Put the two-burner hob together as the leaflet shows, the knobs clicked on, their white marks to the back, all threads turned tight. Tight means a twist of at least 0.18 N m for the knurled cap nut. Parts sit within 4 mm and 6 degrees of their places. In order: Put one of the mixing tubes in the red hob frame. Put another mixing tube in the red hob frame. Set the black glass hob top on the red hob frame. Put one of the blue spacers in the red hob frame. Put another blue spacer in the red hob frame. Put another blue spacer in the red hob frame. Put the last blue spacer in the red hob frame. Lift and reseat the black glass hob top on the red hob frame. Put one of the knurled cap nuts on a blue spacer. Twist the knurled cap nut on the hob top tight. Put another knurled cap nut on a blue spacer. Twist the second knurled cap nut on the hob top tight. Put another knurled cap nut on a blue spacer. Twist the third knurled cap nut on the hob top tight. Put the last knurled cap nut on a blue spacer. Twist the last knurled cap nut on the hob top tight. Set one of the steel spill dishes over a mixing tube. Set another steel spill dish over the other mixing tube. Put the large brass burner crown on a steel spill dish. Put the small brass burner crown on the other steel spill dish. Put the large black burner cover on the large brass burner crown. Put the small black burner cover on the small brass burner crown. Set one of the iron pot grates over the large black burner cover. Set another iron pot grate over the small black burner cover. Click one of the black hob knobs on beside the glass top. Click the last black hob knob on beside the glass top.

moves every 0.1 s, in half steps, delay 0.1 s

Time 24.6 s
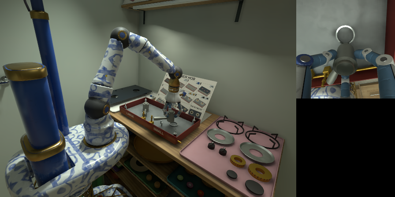C522 R541607449499600500504500400038t500472646i524513645m477513645e471504440

R532516521500502503500
R525518516500502503500
R514518508
R503516502
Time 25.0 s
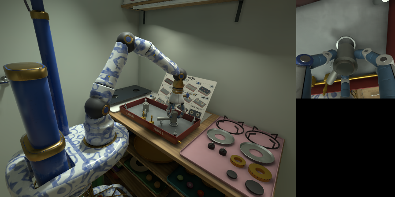C522 R546611452497600500503500400038t500472646i524513645m477513645e477509445

R500512500
R500510500
R498510499
R498510499
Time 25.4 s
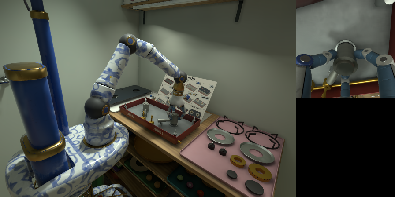C522 R546614452497600500503500400038t500472646i524513645m477513645e478510446

R500510500
R500508500
R500504500
Ri486489493m514492494
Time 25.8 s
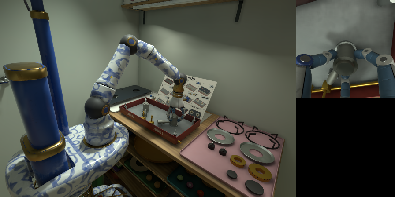C522 R546617452497600500503500400038t500472646i524513645m477513645e478511446

hold
hold
R500500500t500507497i492494497m507496497
Rt500501500i499500500m500499500
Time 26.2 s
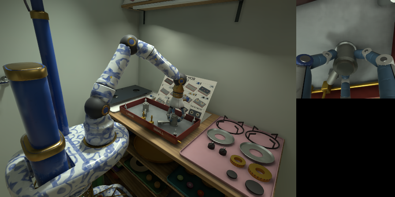C522 R546617452497600500503501400038t500472646i524513646m477513645e478511446

Rt500499500i500501500m499500500
Rt500498500i501501500m498501500
Rt500498500i501501500m498501500
Rt500497500i502501500m498501500
Rt500494500i506503500m494503500
Ri506503500m494504500
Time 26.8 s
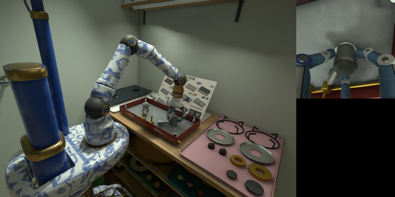C522 R546617452497600500503501400048t500467646i528516646m473515646e478511446

Rt500496501m495503501
Rm497502501
hold
Rt500499500i501501500
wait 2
R500476500
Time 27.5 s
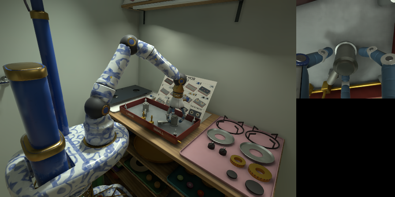C522 R546617452497600500503501400059t500462647i533519646m468518647e478511446

R497452500500498500500t500497500i502501501m497502500
R484442508500488500500t500492500i507504501m492505500
R470446518500476500500t500487500i512507500m488507500
R462464525503458500500t500484500i515509500m485509500
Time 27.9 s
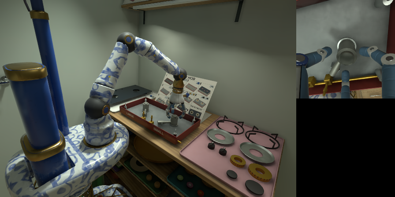C522 R544607454498600501510501401068t500457647i536521647m464521647e472505441

R460484528503440500500t500482500i516509500m484509500
R455494531501434498500t500482500i516509500m484509500
R448498534501432498500t500484500i515508500m485509500
R445498534501432498500
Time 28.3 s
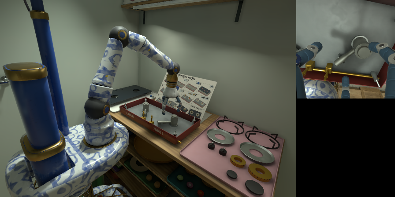C522 R533603461499600502558502419117t500433647i558533647m442533647e466501435

R444498536501434498500
R444498536501434498500
R447500536501434498500
R447500536501434498500
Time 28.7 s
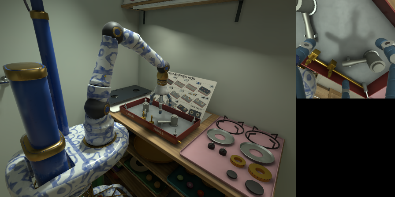C522 R522603468500600502588501453128t500428647i563536647m438536647e460498430

R446498537501432498500
R446498537501432498500
R445500534500434497500
R445500534501434496500
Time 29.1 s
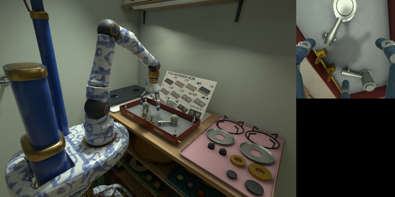C522 R509603476501600503600499504128t500428647i563536647m437536647e457496427

R446498537501434496500
R447498536500434497500
R447498536500434497500
R445498534500434497500
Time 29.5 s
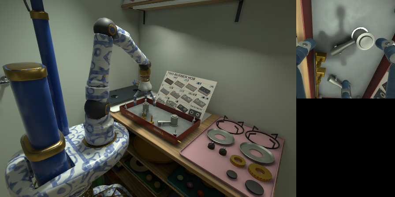C522 R497602484503600504584496553128t500428647i563536647m437536647e454496426

R444498536500434497500
R446498537498432496500
R446498537499432494500
R447500536501434496500
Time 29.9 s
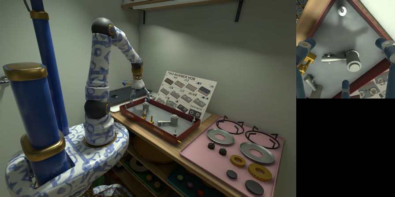C522 R485602493504600505545494589128t500428647i563536647m437536647e452496427

R447500536498434496500
R447498536498434496500
R444498536499434494500
R445498534499434494500
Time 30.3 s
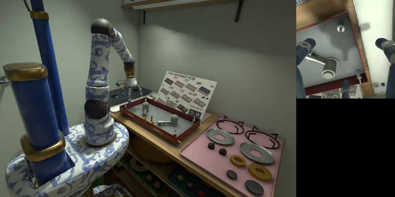C522 R471602502505600506488495599128t500428647i563536647m437536647e450496430

R447500536496434495500
R447500536497434493500
R444498536497434493500
R445498534497434493500e485508524
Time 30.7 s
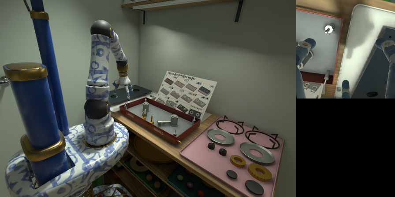C522 R459602509506600507440499580128t500428647i563536647m437536647e449498435

R446498537496434495500
R446498537496434495500
R447500536497434493500
R444500536497434493500
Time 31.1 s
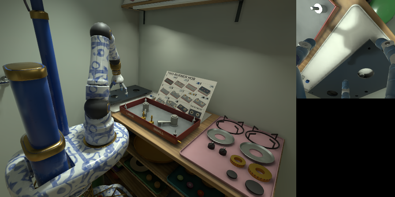C522 R448602517507599507411503545128t500428647i563536647m437536647e446500441

R444498536497434493500
R447498536496434492500
R447498536496434492500
R445500534496434492500
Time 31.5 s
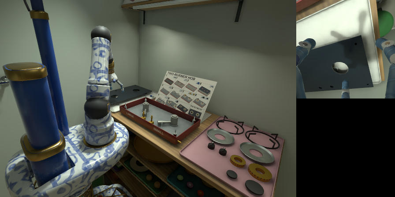C522 R436601525509599508401509495128t500428647i563536647m437536647e444504448

R447500536496434492500
R452502532496434492500
R457508528495436494500
R460524525498452496500
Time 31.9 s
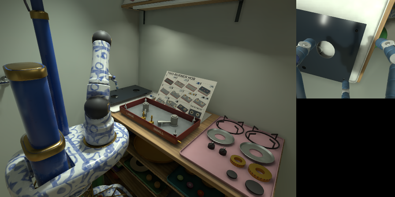C522 R423602533510599509420513441128t500428647i563536647m437536647e443509456

R466542523500470497500
R481546513500484497500
R495540504
R501522498502500501500
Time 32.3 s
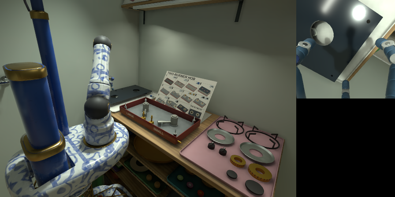C522 R418610536510599509430514429128t500428647i563536647m437536647e441514462

R500506500
hold
hold
R501520496
